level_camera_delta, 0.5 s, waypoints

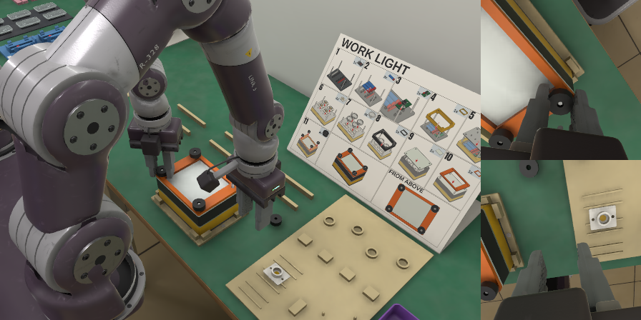R 22 623 539, 0 100 1, 66 1 -75, 34. L -165 648 685, 0 100 0, -99 0 13, 25. Base. Camera 1543, 0 67 74, 100 0 0

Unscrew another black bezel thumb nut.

R500500500 L501500499500400499491 B500500500
